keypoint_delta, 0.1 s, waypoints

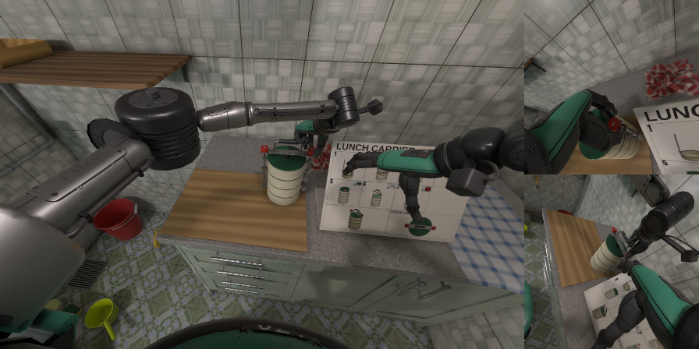R 249 325 262, 0 100 0, -57 0 82, 96, tips 15 -33 109, 21 126 110, 3 127 111, -13 127 108, -30 122 87. L 156 366 476, 4 100 5, 28 3 -96, 32, tips 15 -23 124, 24 -70 125, 6 -71 126, -10 -40 66, -21 -39 60. Base. Head 8 45. Camera 1507, 0 71 71, 100 0 0

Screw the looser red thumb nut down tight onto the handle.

R500499501499500498500501498t500501501i500501499m500500500l500500500 L502500500507501507485501498t500501500i500499500m500499500r500500499l500501498 B500500500 E504500
